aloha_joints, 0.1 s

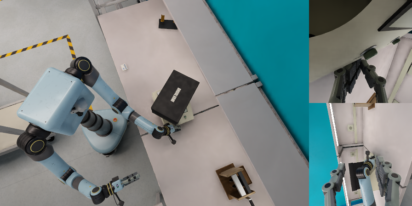R joints 23 24 108 -108 62 55, 592 -188 1043, 65 72 -23, -16 -17 -97, 62. L joints 47 -15 49 -52 -66 157, 723 214 834, 54 52 -66, 41 52 75, 0. Torso joints 416. Camera 649 -54 2103, -13 28 -95, 91 40 -1
[0.812, -0.255, 0.850, -0.909, -1.146, 2.740, 0.00, 0.401, 0.412, 1.882, -1.889, 1.077, 0.955, 0.60, 0.416]

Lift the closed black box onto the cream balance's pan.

[0.739, -0.228, 0.986, -0.889, -1.189, 2.665, 0.00, 0.399, 0.409, 1.890, -1.896, 1.079, 0.959, 0.60, 0.416]
